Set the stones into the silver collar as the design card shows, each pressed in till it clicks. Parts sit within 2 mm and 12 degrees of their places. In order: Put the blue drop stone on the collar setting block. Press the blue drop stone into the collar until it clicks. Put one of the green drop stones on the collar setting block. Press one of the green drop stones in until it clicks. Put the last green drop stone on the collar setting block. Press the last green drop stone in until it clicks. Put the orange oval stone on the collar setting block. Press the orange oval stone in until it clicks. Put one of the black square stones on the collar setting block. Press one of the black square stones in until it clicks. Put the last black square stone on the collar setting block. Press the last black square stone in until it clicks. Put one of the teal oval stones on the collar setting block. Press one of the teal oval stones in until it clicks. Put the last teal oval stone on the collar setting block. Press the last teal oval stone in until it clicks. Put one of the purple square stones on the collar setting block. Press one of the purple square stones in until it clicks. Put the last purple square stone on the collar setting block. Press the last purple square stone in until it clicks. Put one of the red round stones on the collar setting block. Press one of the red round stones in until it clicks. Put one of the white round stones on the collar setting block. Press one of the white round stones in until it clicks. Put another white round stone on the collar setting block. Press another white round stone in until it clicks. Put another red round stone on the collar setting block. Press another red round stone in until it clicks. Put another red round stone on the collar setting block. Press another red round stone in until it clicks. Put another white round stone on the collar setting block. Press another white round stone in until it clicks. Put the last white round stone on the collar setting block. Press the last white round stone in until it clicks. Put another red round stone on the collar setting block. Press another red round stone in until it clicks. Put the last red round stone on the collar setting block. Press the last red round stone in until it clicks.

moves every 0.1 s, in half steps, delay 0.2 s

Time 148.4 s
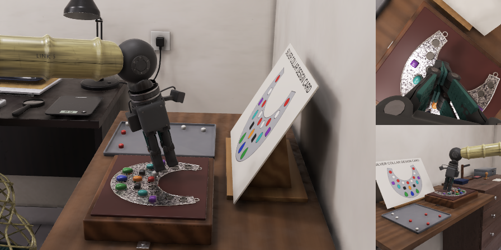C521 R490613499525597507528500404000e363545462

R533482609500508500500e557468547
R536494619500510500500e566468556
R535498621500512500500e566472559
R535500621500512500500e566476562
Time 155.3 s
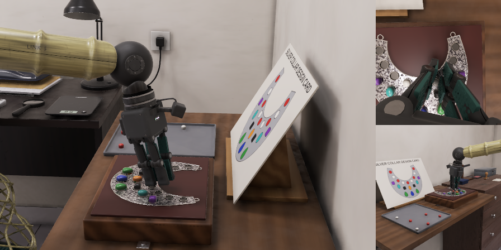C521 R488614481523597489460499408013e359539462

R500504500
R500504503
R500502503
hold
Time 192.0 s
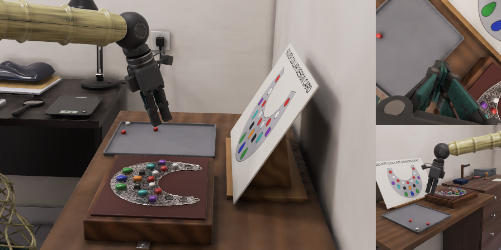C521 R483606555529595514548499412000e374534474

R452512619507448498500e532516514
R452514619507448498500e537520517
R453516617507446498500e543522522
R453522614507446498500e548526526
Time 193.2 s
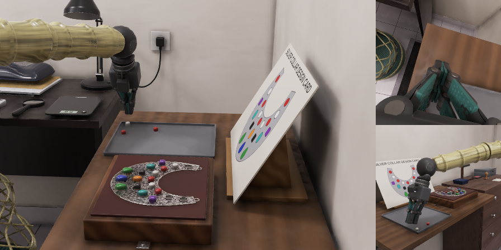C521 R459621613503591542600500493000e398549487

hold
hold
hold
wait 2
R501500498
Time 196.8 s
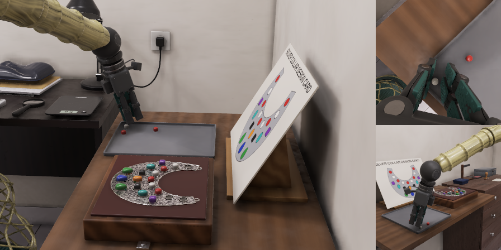C521 R462623602529595509527501404021e393522500

R500500490498556506500e507472538
R500500493499538504500
R500500497499516502500
R501500498499504502500
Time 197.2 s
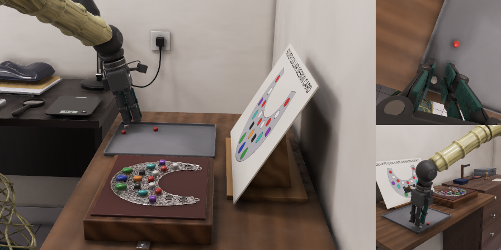C521 R462623601526596499494501400021e394516507

R500500500
hold
hold
R499502502
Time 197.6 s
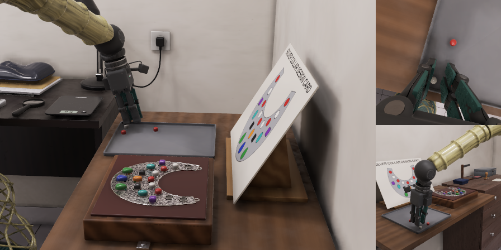C521 R462623600526597498493500400021e395516508

R498506503
R499506504
R499506504
R499508502
R499510502
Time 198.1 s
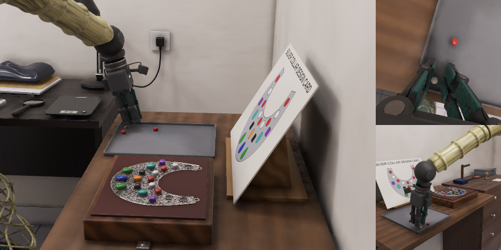C521 R462625601526597498493500400021e395516509

R500510500
R500508500
hold
hold
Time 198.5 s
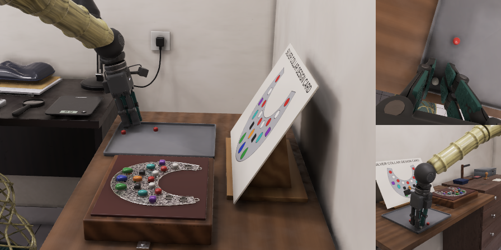C521 R462627601526597498493500400021e396516509

R500500500500502500487
hold
hold
hold
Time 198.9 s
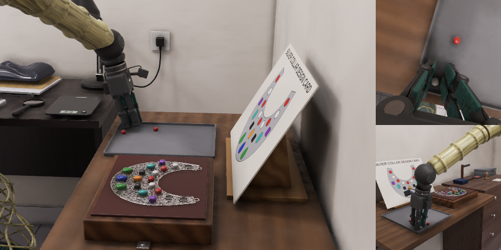C521 R462627601526597498493500400013e396516509

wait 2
R500486500e495498496
R502472494e488494489
R508456469e473494470
R516452438e458496449
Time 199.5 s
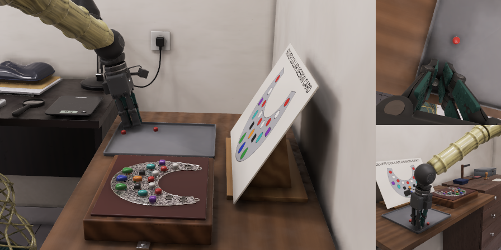C521 R462624600526597498493500400013e395516508

R525454406e447506431
R531462388e443514426
R535468379e443520426
R535474379e448524432
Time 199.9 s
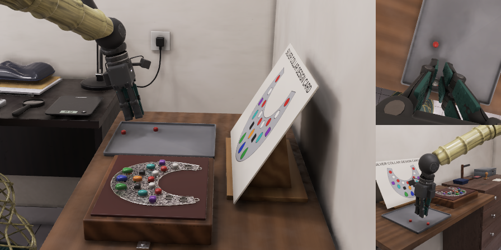C521 R466616586526597499493500400013e384517494

R535480379498500499500e452526437
R533484378e453528443
R533486378e456528448
R535486379e462528454
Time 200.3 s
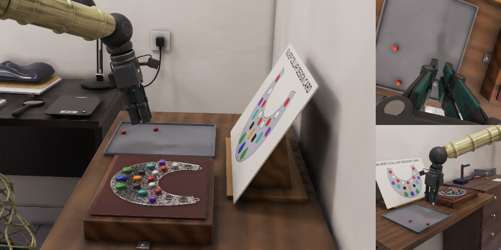C521 R473610559526597499493500400013e373523480

R535490379e465528459
R534492376e469530465
R534492376e472530467
R534494376e479528472
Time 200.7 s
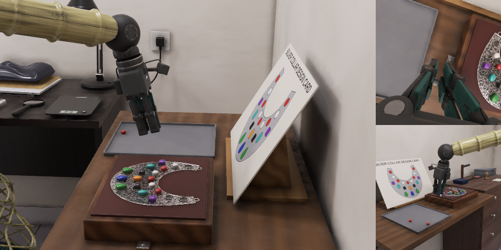C521 R481608532526597499493500400013e365529471

R535496379e484524478
R535498379e489526482
R536502377e495528484
R534504381e500528487
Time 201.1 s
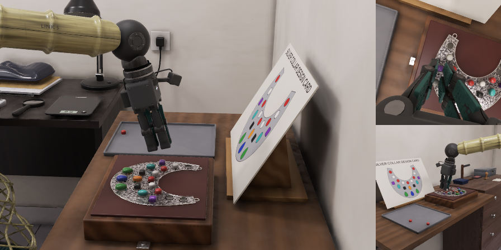C521 R488607505526597498493500400013e362536465

R531508394498500499500e504524491
R527510410e508524493
R521514431
R516518452
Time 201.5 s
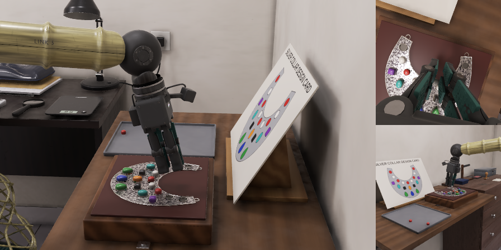C521 R495609478525597499493500400013e363542463

R509518474
R503516492
hold
hold
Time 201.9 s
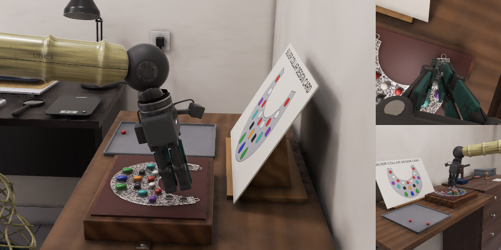C521 R497613471526597498493500400013e364544463

R500498503
hold
hold
hold
hold
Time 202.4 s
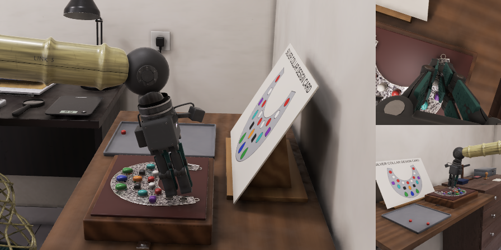C521 R497613471526597498493500400013e364544463

R500498503
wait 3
R499502502
R497504500
R497506500
R500504500
R500504500
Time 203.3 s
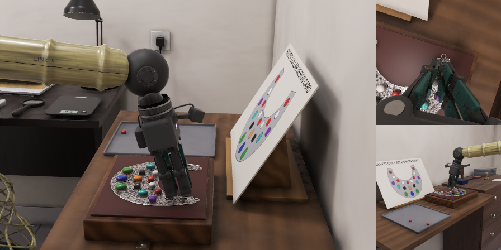C521 R497614471526597498493500400013e364544463

R499504502
hold
hold
hold
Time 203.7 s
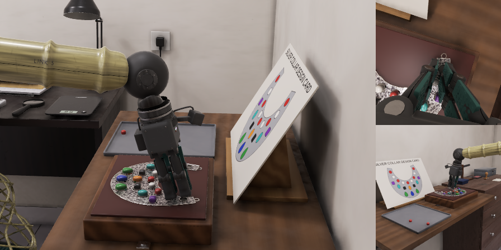C521 R497615471526597498493500400013e364544463

R502500501500500500510
R502500501500500500505
hold
R499498502
R499494502
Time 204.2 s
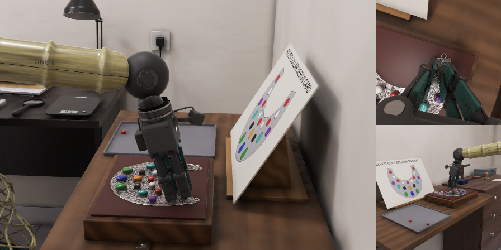C521 R497615471526597498493500400018e364545463

R502486501
R504482501
R506484502
R506490502
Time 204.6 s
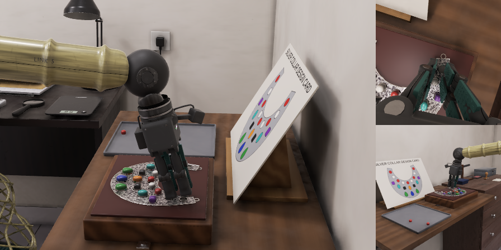C521 R497613471526597498493500400018e364544463

hold
hold
R500500500500500500482
hold
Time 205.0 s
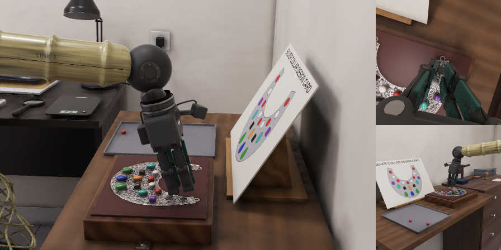C521 R498612471526597498493500400018e365543464

hold
hold
hold
R499504502
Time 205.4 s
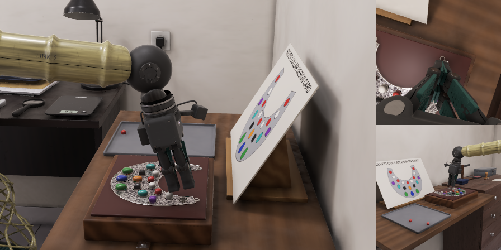C521 R498612471526597498493500400000e365543464

R499510502
R499512502
R502510501
R502512501
R500516500
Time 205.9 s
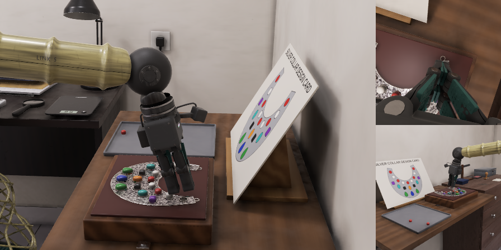C521 R498614471526597498493500400000e365544464

hold
hold
hold
R499500502e496508495
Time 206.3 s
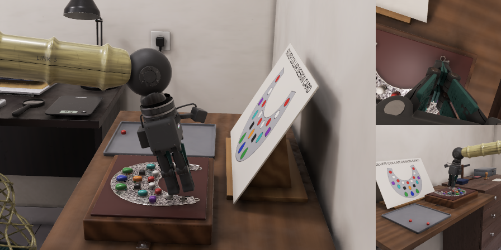C521 R498614471526597498493499400000e365544464

R498486506
R491470533
R479458569500500500521
R468466603e484470505
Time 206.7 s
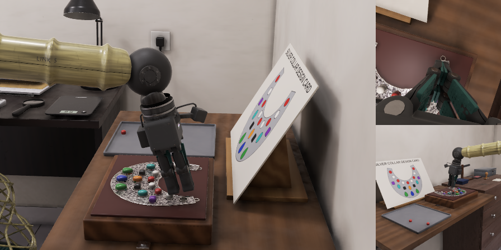C521 R497611473526597498493500400000e364543463

R462482619e486474505
R460494625e493472510
R460496627e499470514
R458498631e505472516
